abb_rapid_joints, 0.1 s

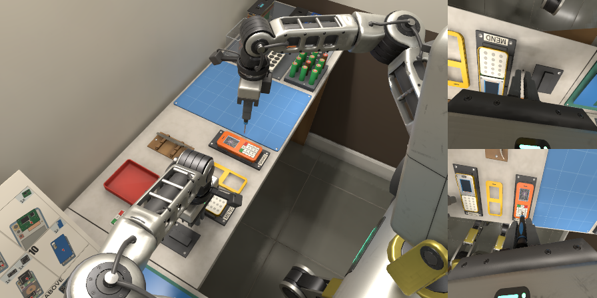R joints 117 37 -107 89 -69 90 17, 480 -179 167, 0 0 -100, 53 -85 0, 16. L joints 108 22 -116 101 103 -69 83, 423 63 29, 0 0 -100, -18 98 0, 8. Torso joints 304. Base. Camera 160 307 759, 38 -48 -79, -76 -65 3
T_ROB_R: MoveAbsJ [116.9,36.5,-106.8,88.6,-68.7,90.3,17.2], vmax, fine, tool0;
T_ROB_R: g_MoveTo 15.8;
T_ROB_L: MoveAbsJ [107.7,21.7,-115.6,100.6,103.4,-69.2,83.2], vmax, fine, tool0;
T_ROB_L: g_MoveTo 7.6;
Set_torso [304.3];
Set_base [0.0,0.0,0.0];

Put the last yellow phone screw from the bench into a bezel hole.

T_ROB_R: MoveAbsJ [116.9,36.5,-106.8,88.5,-68.7,90.4,17.2], vmax, fine, tool0;
T_ROB_R: g_MoveTo 0.0;
T_ROB_L: MoveAbsJ [107.6,21.7,-115.7,100.5,103.4,-69.1,83.1], vmax, fine, tool0;
T_ROB_L: g_MoveTo 8.8;
Set_base [-0.1,0.0,0.0];
